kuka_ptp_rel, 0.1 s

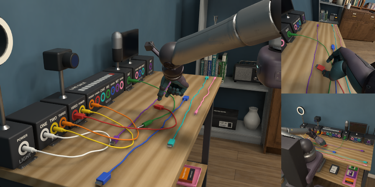R joints -82 85 -67 111 45 46 119, 451 49 857, 43 -16 -89, -35 -94 0, 16, tips 15 25 125, 15 69 126, 7 44 74, -10 40 66, -21 39 59. Torso joints 728. Base. Camera 184 998 1196, 33 -89 -32, -94 -35 0

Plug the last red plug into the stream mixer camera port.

PTP_REL {A1 0.21, A2 0.04, A3 0.01, A4 -0.27, A5 -0.06, A6 0.44, A7 0.37}
GRIP(16.5)
